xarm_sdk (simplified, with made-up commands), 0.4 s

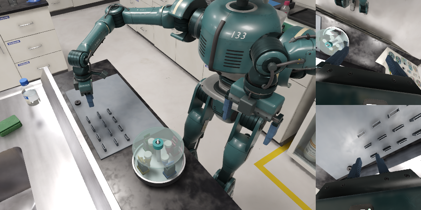R 471 -375 109, -1 1 -100, 48 88 1, 41. L 334 249 325, 0 0 -100, 0 100 0, 110. Base. Camera 783 417 797, -49 -55 -67, -73 68 -3
right.set_servo_cartesian([470.7, -375.0, 108.9, 179.5, -0.6, 151.5])
right.set_gripper_position(318)
left.set_servo_cartesian([334.1, 249.2, 325.0, -180.0, 0.1, -179.9])
left.set_gripper_position(850)
base.move(0.0, 0.0, 0.0)

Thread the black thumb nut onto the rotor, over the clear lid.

right.set_servo_cartesian([482.3, -489.3, 50.6, 179.7, -0.7, 140.7])
left.set_servo_cartesian([334.1, 249.3, 324.8, -180.0, 0.1, -179.9])
